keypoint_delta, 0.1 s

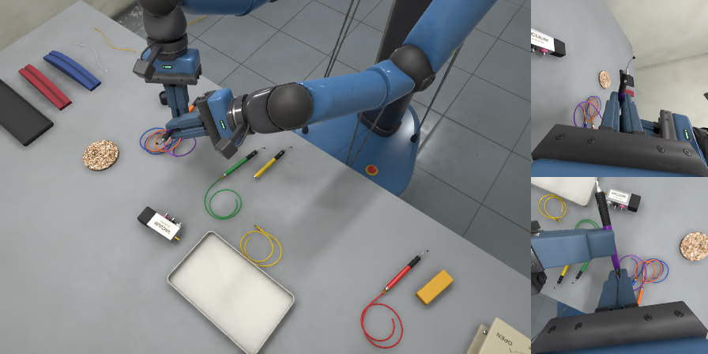R -185 573 461, -3 95 -32, -100 0 8, 5. L -181 549 403, -93 35 8, -27 -83 49, 9. Camera 1518, -2 88 48, 100 3 0

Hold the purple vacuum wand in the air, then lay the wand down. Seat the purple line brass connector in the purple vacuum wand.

R499500501513500500491501502 L500500499502506494497492502
